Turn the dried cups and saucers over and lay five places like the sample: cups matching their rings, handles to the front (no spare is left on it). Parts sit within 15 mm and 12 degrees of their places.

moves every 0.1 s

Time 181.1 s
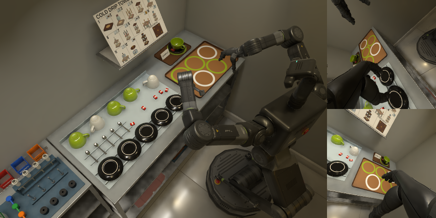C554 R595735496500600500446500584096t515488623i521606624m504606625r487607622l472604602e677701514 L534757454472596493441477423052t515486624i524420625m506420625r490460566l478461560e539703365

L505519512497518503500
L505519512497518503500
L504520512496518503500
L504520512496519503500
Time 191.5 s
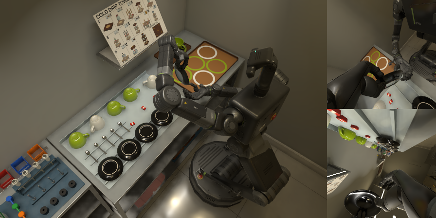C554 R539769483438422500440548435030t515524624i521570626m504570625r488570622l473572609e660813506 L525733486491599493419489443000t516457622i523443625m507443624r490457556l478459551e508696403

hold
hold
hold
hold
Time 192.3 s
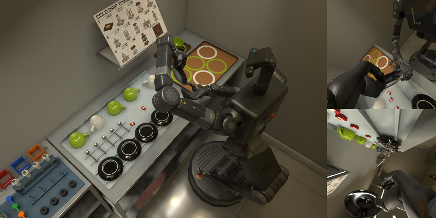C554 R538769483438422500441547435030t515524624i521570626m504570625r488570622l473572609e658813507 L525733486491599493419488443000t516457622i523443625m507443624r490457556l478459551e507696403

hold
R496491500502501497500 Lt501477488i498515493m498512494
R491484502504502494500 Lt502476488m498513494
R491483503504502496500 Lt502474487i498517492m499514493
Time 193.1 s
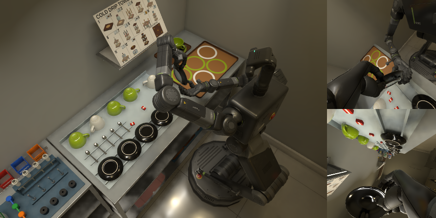C554 R532761483434425498442553439022t515528624i521564626m504565625r488566622l473569610e649799526 L525733486491599493419488443000t515457622i522443625m508443624r490457556l478459551e507696403

Rt500504500i500494500m500495500r500495500l500495500
Rt500504500i500494500m500495500r500495500l500494500
Rt500504500i500494500m500495500r500494500l500494500
Rt500504500i500494500m500495500r500494500l500494500
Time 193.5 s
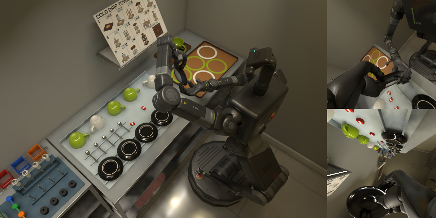C554 R531760483434425498442553439011t515532624i521558626m504559626r488560622l472562610e649798527 L525733486491599493419488443000t515457622i523444624m508443625r490457556l478459551e507696403

Rt500504500i500493500m500495500r500494500l500494500
Rt500504500m500494500r500494500l500494500
Rt500504500i500498499m500494500r500495500l500495500
Rt500501500i500497499m500499500r500496500l500495500
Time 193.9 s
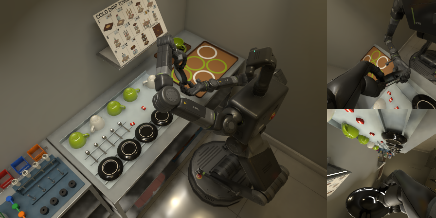C554 R532761483434425497442553439002t515536625i521553626m504553626r487553622l472555610e649798527 L525733486491599493419489443000t515457622i523444624m508443624r490457556l478459551e507696403

Rt501513495i499490496m500498498r500494499l500494500
Rt503527488i499485494m500495496r500496500
Rt504536482i498481491m501492495r501495498 Lt502480491i498512495m497511495
Rt504535482r501494497 Lt501493497i499504498m499504498
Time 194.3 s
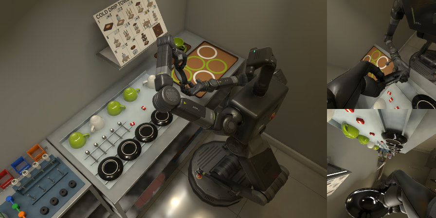C554 R532761483434425497442553439000t516536624i524549625m504552624r487550623l472549610e649799527 L525733486491599493419489443000t515457622i523444624m508443625r490457556l478459551e507696403

Rt504536482m501492496 Lt500501500i500499500m501500500
Rt504534483i496479490 L501499500t500501500i500499500m501498500
Ri497477489 Lt499502500i500499500m501498500
Li500498500m500497500
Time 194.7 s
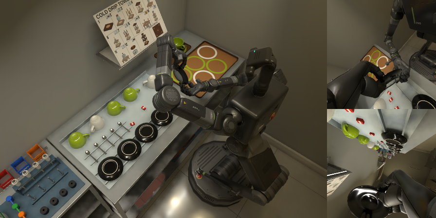C554 R532761483434425497442553439000t517538624i522552626m505551624r487548621l472549610e649798527 L525733486491599493419488443004t516460623i523441625m509441625r490457556l478459551e507696403

L502499499t500507500i500495500m500495500r500501501l500501501
Lt500514501i500487500m499489500r500502504l501502503
Lt500519501i500483500m499485500r500501503l501502505
Lt500520501i500483500m498484500r500501507l500501503
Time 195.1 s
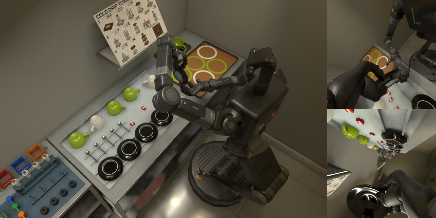C554 R532761483434425498442553439000t517538624i522552626m505551624r487547621l472549610e649798527 L525733486491599493419488443027t515472623i523429625m508431625r490459559l479461554e507696403

Lt500514501i500491501l500500502
Ll500500502
Li500499500r500500502
Rt502533483m500493497 Lt500501500r500500502
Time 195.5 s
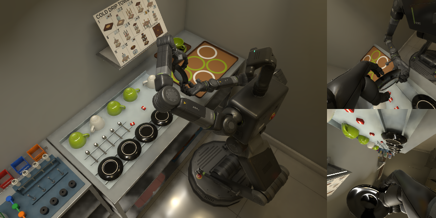C554 R532761483434425498442553439000t517538624i522552626m505551624r487547621l472549610e649798527 L525733486491599493419488443051t515486624i523420626m507420625r490459565l478461557e507696403

Ll501500502
hold
hold
Ll500500501
L502497500l500500501
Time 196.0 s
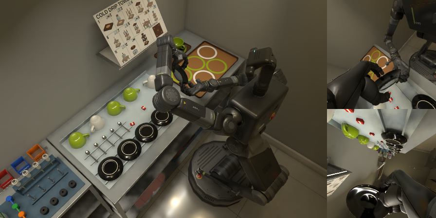C554 R532761483434425498442553439000t517538624i522552626m505551625r487547621l472549610e649798527 L525733486491599493419488443052t515486624i523419625m507420625r490460566l479461559e507696403

R503500499 L502489500
R504502499 L503479501e503496506
R505503500 L504474502e502498508
R505503500 L504476502e503497508
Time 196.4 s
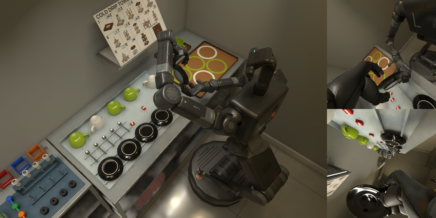C554 R533762483434425498442553439000t517538624i522552626m505551625r487547621l472549610e650800526 L526725486491599493419489443052t515486624i523419625m507420625r490460566l479461559e508695405

R504502500 L504481501e504496506
R503501500 L503487500
L502493500
hold
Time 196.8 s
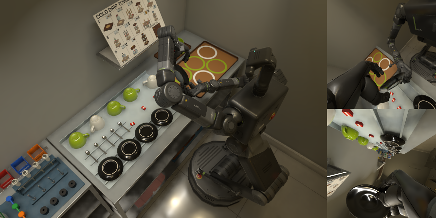C554 R533763483434425498442553439000t517538624i522552626m505551625r487547621l472549610e651801525 L526721487491599493419488443052t515486624i523419625m507420625r490460566l479461559e510694406

Rt501533483 L501498499
hold
hold
hold
R506498506505498495500
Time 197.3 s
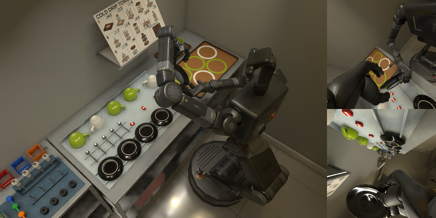C554 R533763483434425498442553439000t517538624i522552626m505551625r487547621l472549610e651801525 L526720487491599493419488443052t515486624i523419625m507420625r490460566l479461559e510694406

R510498513511496489500
R512498520514495486500
R512498520513495486500
R511497519513495486500
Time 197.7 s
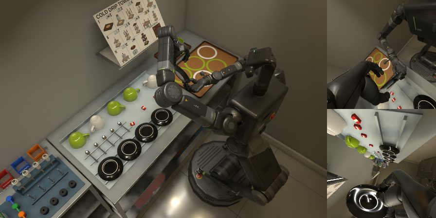C554 R537764489423439481457572446000t516538624i522552626m505551625r487547621l472549610e654772547 L526720487491599493419488443052t515486624i523419625m507420625r490460566l479461559e510694406

R511497518514495486500
R510497518514495486500
R510496518514495486500
R510496518513495486500
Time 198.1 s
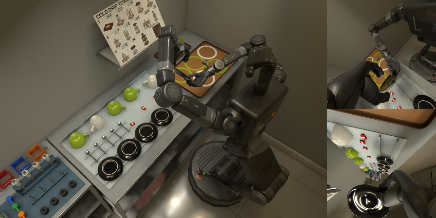C554 R541764497414462465477589460000t516538624i522552626m505551625r487547621l472549610e657742554 L526720487491599493419488443052t515486624i523419625m507420625r490460566l479461559e510694406

R510496517513495487500 L501501498500501500500
R509496517514495487500 L499512492500508502500
R509496517514496487500 L496524486501515504500
R509496516513496486500 L495531482501518505500
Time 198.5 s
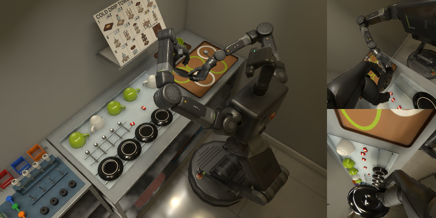C554 R545765504412487454497597478000t516538624i522552626m505551625r487547621l472549610e658720551 L525726484487599495413486452052t515486624i523419625m507420625r490460566l479461559e508696405

R508496516513495486500 L495531481501518505500
R508496516513495486500t500533483i497476488r501497499 L495531481501518504500
R509497516514495486500 L495531482501519504500
R508497515513495487500 L495530482501518505500
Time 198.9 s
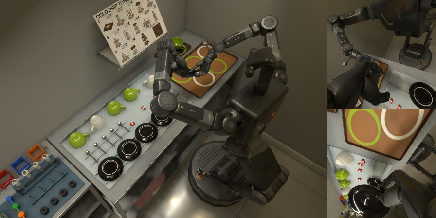C554 R549765511416514448518598497000t516538624i521552626m505551625r487547621l472549610e657705547 L522739477480598501405481476052t515486624i523419625m507420625r490460566l479461559e504703400

R508496515513495487500 L495530482501518505500
R508497515513495487500 L495530482500518505500
R508497515513495486500e489485491 L494531481500519505500
R508498515513495486500e488490493 L494531481501519505500e496508488
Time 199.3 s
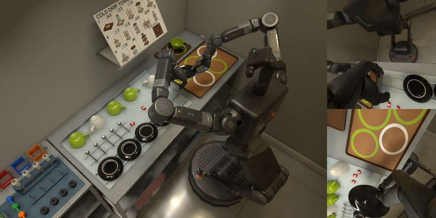C554 R552765518425540447537591518000t516538624i521552626m505551625r487547621l472549610e653697542 L520752470474596508404474502052t515486624i523419625m507420625r490460566l479461559e501708395

R508497515513495487500e488494495 L495531482501518504500e499502487
R508497515514495487500e486492494 L495530482501518504500e501501488
R508498515513495487500 L495531482501518505500e500502489
R508498514513495487500e484494493 L494530482501518505500e500502489
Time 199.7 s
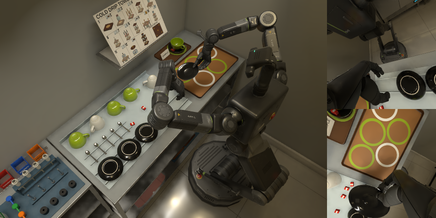C554 R556766525439564453551577538000t516538624i521552626m505551625r487547621l472549610e647693539 L517766462471594517409467527052t515486624i523419625m507420625r490460566l479461559e501709389

R508499514513495486500e483496494 L494531482501519505500e499505489
R508499515513496486500e482494492 L495531482500519505500e500504490
R507498515513496487500e482496492 L495530482500518505500e500504490
R508499514513495487500e483500495 L494530481501518505500
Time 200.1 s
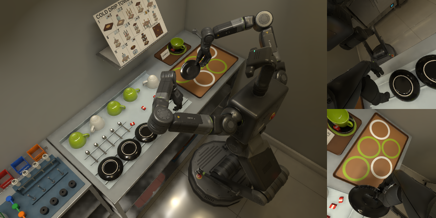C554 R559766532457582464562557555000t516538624i521552626m505551625r487547621l472549610e640691536 L514780455470592526423461550052t515486624i523419625m507420625r490460566l479461559e501711385

R508499514513495486500e482499493 L494530482501518504500
R508499514513495486500e481498492 L495530482501518504500e499507490
R508499514513495487500e483502495 L495530482500518505500e500504491
R509499515513496488500e485503496 L496522486501514504500
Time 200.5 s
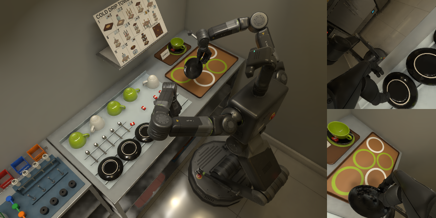C554 R563767538477595479566532569000t516538624i521552626m505551625r487547621l472549610e633691533 L511793448472590535441455568052t515486624i523419625m507420625r490460566l479461559e501715380

R510501516512498489500e486501494 L498515491500509502500
R510502516510500491500 L500506496500504501500
R511502517508502494500 L501501499
R513503519506505498500e503505506
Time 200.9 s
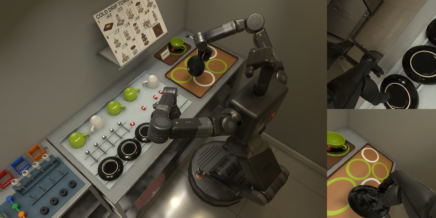C554 R567768546490599493568512572000t516538624i521552626m505551625r487547621l472549610e629692531 L511797446474589537448454572052t515486624i523419625m507420625r490460566l479461559e501717378

R514504520505507501500e509510512
R515505521503510504500e513510513
R515506521501512507500t500534482m500494497r501496498e515510513
R515506522500514509500e522514517
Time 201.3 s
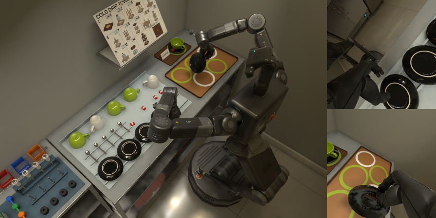C554 R572771555485599499577512563000t516538624i521552626m505551625r487547621l472549610e634696536 L511797446473589537448454572052t515486624i523419625m507420625r490460566l479461559e501717378

R516507523500515511500e526516518
R517507524499516512500
R517507523499516512500e529514514
R516507522499516512500e528520515
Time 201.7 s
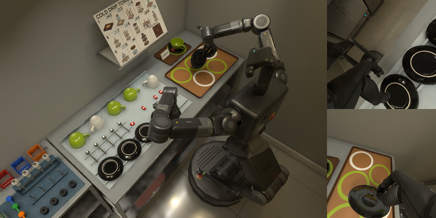C554 R577774565470595503586526544000t516538624i521552626m505551625r487547621l472549610e645702543 L511797446473589537448454572052t515486624i523419625m507420625r490460566l479461559e501717378

R516507523499516512500
R516507523499516512500
R516506523500516512500
R516507522499516512500 L501499499
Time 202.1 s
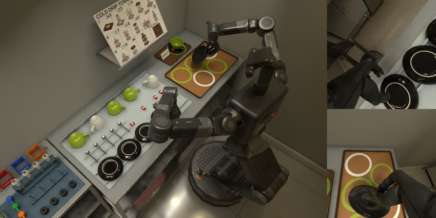C554 R583778576455589511588541523000t516538624i521552626m505551625r487547621l472549610e656708548 L511797446473589537448454572052t515486624i523419625m507420625r490460566l479461559e501717378

R516508522499516512500
R516508522499516511500
R516507522500516512500
R515507521500515512500
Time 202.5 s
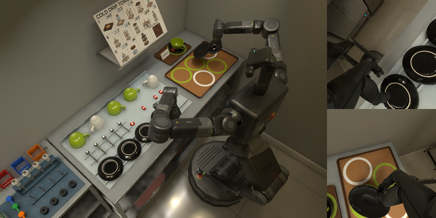C554 R589781586445581521583556501000t516538624i521552626m505551625r487547621l472549610e665714550 L511797446473589537448454572052t515486624i523419625m507420625r490460566l479461559e501717378

R515507521499515512500
R515507522499516512500e518509500
R514507522499516512500
R514507521499516511500
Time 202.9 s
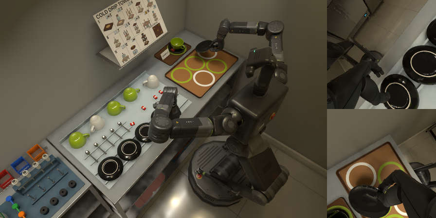C554 R594785596438571533570569482000t516538624i521552626m505551625r487547621l472549610e673718550 L511797446473589537448454572052t515486624i523419625m507420625r490460566l479461559e501717378

R515507521500516511500
R515507522500516512500
R514507521500515512500
R511505516500512509500
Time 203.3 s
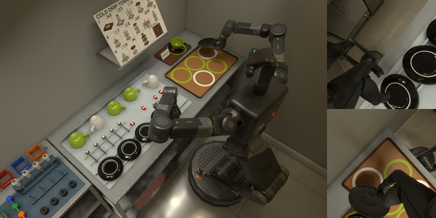C554 R600788606437562547552579467000t516538624i521552626m505551625r487547621l472549610e678723550 L511797446473589537448454572052t515486624i523419625m507420625r490460566l479461559e501717378

R507502510500508506500
R503500504
R501499500500501501500
hold
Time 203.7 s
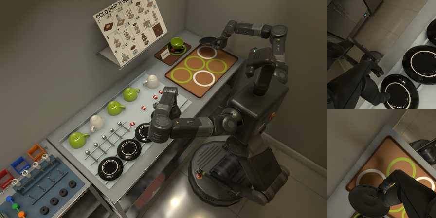C554 R601789610437559551545581463000t516538624i521552626m505551625r487547621l472549610e680725550 L511797446473589537448454572052t515486624i523419625m507420625r490460566l479461559e501717378

hold
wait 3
R499497498 L499500498
hold
hold
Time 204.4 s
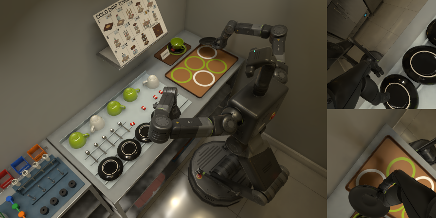C554 R601789609437559551545581463000t516538624i521552626m505551625r487547621l472549610e680724550 L511797446473589537448454572052t515486624i523419625m507420625r490460566l479461559e501717378

hold
R500513500499500499500t499533483m500495498r501497499 L500511500e499497506
R500527500497500497500t498532484i497477489m500496498 L499523500e499495515
R500533501496500495500t498531485 L498529501500501501500e498495518
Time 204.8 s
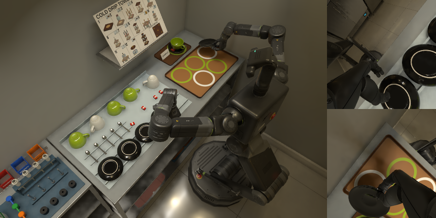C554 R601795609439561550547579461000t516538624i521552626m505551625r488547622l472549610e677726551 L510802446473589537448454572052t515486624i523419625m507420625r490460566l479461559e500716381

R499529501496500495500t498530486i497478490 L497525502e498497517
R499524500496500495500i497479490 L497518504e498499515
R500519499496500495500t498530486i497480491m500496499 L496511505t500498500i500503500m500502500e499499514
R500514500496500495500 L497506504501500500500t500495500i500502500e499501507
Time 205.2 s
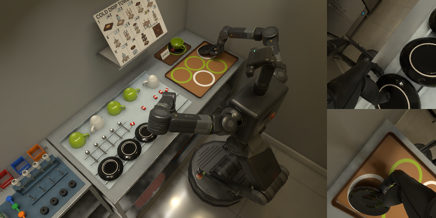C554 R601807610444569546553573456000t515536624i521550626m505551625r488548622l472549610e670730553 L509811448473589537449454572051t515487624i523420625m507420625r490460566l479461559e499715387

R500512500496500495500 L498503502502500501500t501488499i500505500m500504500r500500497l500500498
R499511500496500495500 L499503500503500502500t501479497i499509499m500508499l501500497
R498511500496500495500t499522491i499486494m500497498r501496498 L500504499504500503500t502469493i499513498m499512497r500500497
R498506500t500508497i500495498m500499499r500498499 L500504498505500503500i499512498r500500497l501499497
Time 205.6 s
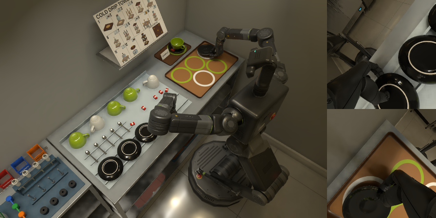C554 R601812610449575542558566452000t514537624i522551626m504552626r487550623l472549610e663732553 L508811449470585542451448570044t514484624i523424625m506425625r490460563l479461557e499716386

R500501499t500499500i499500500m500500499r500499500 L500503498506500504500t503472494m500510497r500500497
R501498498t500498500i497500500m500500499r500500499l500502500 L501503498506500504500i499510498l500500498
R501497498t500498500i499500500m500501500r500501499l500503500 L501503498506500504500i499511498m500508498r500500497l500500498
R502496497t500498500i499501500m500502500r500503500l500504500 L500502498504500503500t504475493i499511498l500500498
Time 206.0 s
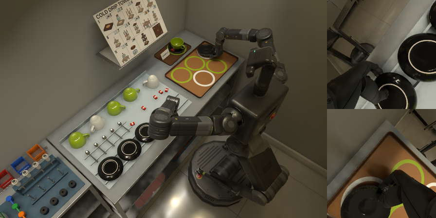C554 R601813610450576541559565452004t515534624i521554627m504554626r487550622l472550610e663733554 L508811449464578551455438564035t514478624i523427624m506429623r490460560l479460554e500717381

R503496496t500495500i500507500m500507500r501507500l499507500 Lt504472492i499514497m499510497r500499497l500499498
R505497495t500491500i500510498m500511500r500513500l500516500
R506498493t500493500i500516498m500509500r501510499l500514500
R508496490t500498500i500517497r500508499l501509500 Lr500499498l500499499
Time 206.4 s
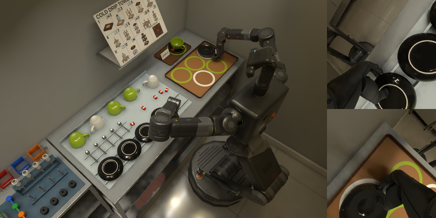C554 R603812608450576541559565452020t515527624i521562626m504563626r487561622l472564610e666732553 L508811449463577552456436563032t514477624i523429624m506431623r490459558l479459552e500717380

R510492488500500501500i500509499l501503500e521498497
R511480488501500502500t500502500i500498500e527495495
R510470488503500504500t500497500i500498501m500505500r500506500l500505500 Lm500509498r499499499
R504468483502499507500t500496500l500506500
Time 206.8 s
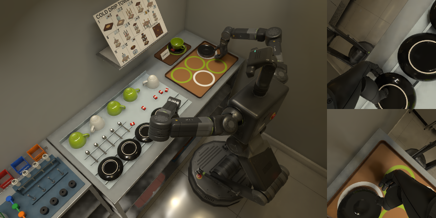C554 R607804603447573543557568453024t515528624i521568625m504566626r487566621l473568610e677729551 L508811449463576553456436562031t514477624i523429624m506431624r490458556l478459551e500717380

R497472477500497510500
R489479470497495513500
R484486465496494515500 L499501500
R480489461495494517500 L499495501
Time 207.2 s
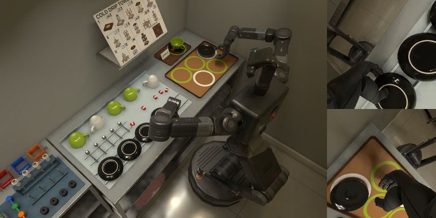C554 R603795591432564537546576454031t514524624i521570626m504570626r487570621l473573610e688729548 L508811449463576553456435562031t515476624i523429624m506432624r489458556l478458551e500717380

R480490461494493517500 L498489501
R480491460494493517500 L498485501
R480491460494493518500 L499483501t503475492i499516497m500508498r500499500
R480491459495493518500e513505494 L499479501
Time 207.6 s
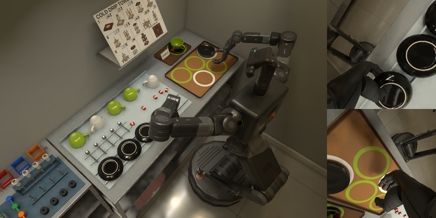C554 R594791574416547526531582451031t514524624i521570626m504570626r487570621l473573610e696733545 L507806450463577552456436563019t516469622i523432624m506437623r489457556l478458551e501715378

R480491460495493518500 L499474502t501479493i498516496m500506498
R479491460495493517500 L498468503t500479493i498515496m500506498
R480492460494493517500 L497462504e506490492
R480491460494493518500 L498459505499498499500t501481493i499510498m499507498e506489494
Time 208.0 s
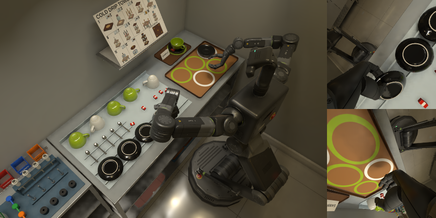C554 R585786556405526514515583447031t515524624i521570626m504570626r487570621l473573610e700735543 L506793451463577552455436563005t516461621i522441623m506441622r490457556l478458551e503711375

R480491460495493518500 L500459506499496498500t502482493m499509497e506487498
R479491460495493518500 L502463508499493497500i500506499m499511496
R478492460495493517500 L505468509500490496500t503484493i499509497m500511495
R479492461495493517500 L507476510500486496500t502484493i499511496
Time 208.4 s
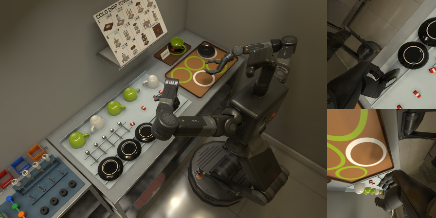C554 R577782539400502503500581441031t515524624i521570626m504570626r487570621l473573610e699739544 L507778454462579547446439559000t517457621i523441624m506443623r490457556l478458551e506705376

R478492460495493517500 L509480511500483495500m500510495
R478492460494493518500 L510482512500481494500t501483493
R478492460495493518500 L510482511500481493500m499511495
R479492460495493517500 L510482511500481493500
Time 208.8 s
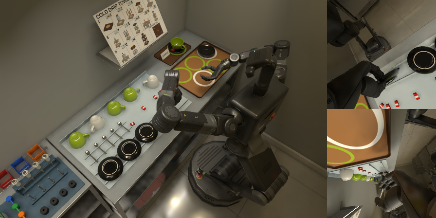C554 R568778522403477494486573433031t515524624i521570626m504570626r487570621l473573610e693750546 L511770459458583536428445542000t517457622i523442624m507443623r490457556l478458551e507699381

R478491460495493517500 L510482511501481493500
R478491459495493518500 L511482511501481494500
R478492459495493518500 L510482511500482494500
R478492459495493518500e469552486 L510482511500482493500
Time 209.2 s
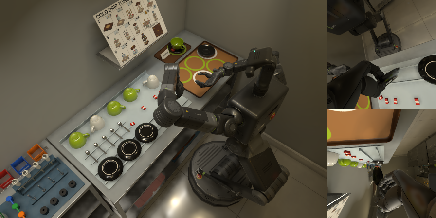C554 R559773504413453488476563426031t515524624i521570626m504570626r487570621l473573610e683771544 L515763463457587525414452520000t517457622i523442624m506443623r490457556l478458551e509695385

R477492459495493518500 L510482511500481493500
R477491458495493517500 L511482511500481494500
R478492460495494516500 L511482511500481494500e501498506
R483493468496495513500 L510482511501481493500e497503504
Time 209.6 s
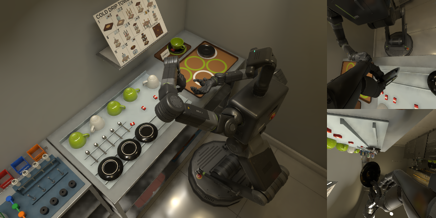C554 R550769487428432485470550419031t515524624i521570626m504570626r487570621l473573610e668791534 L519756468460591513408461495000t517457622i523442624m506443623r490457556l478458551e510692389

R489495479497497509500 L509483510501481493500e496505503
R495497490499498505500 L510482510500481494500e497503504
L511482511500482493500e499501505
R502499500 L511481512500482493500e499501504
